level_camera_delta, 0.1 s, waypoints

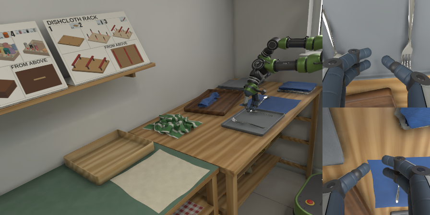R 675 506 1765, 2 100 -1, 70 -2 -71, 20, tips 0 -19 146, 12 18 146, -12 18 146. L 438 563 1332, -2 100 5, -83 1 -56, 17, tips 0 18 145, 12 -16 146, -12 -16 147. Base. Camera 635, -4 35 94, 99 12 0

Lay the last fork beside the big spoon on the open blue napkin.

R500500500499499500499t500501500i500500500m500500500 L464521450499479499499t500499500i500501500m500500500 B500500500
